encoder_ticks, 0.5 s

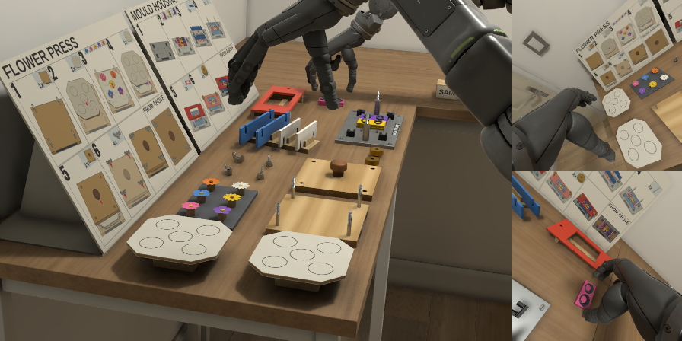R joints -42 106 40 79 106 -42 -6, 552 -538 846, 0 0 -100, 100 6 0, 66, tips 15 6 124, 24 87 125, 6 87 125, -10 40 66, -21 39 59. L joints 121 64 -75 107 83 -92 42, 499 306 1059, 0 0 -100, -100 0 0, 96, tips 15 12 123, 21 -106 124, 4 -106 125, -13 -107 122, -28 -104 102. Torso joints 175. Base. Camera 317 1259 1340, 21 -91 -37, -97 -23 3
1567,3251,2503,2946,3251,1571,1979,66,15,6,124,24,87,125,6,87,125,-10,40,66,-21,39,59,3419,2778,1189,3270,2994,1003,2528,96,15,12,123,21,-106,124,4,-106,125,-13,-107,122,-28,-104,102,175,0,0,2048

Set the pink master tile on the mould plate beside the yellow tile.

1529,3253,2492,2948,3259,1620,1975,64,15,7,124,24,85,125,6,86,125,-10,40,65,-21,39,59,3419,2779,1189,3270,2994,1003,2528,96,15,12,123,21,-106,124,4,-106,125,-13,-107,122,-28,-104,102,175,0,0,2048
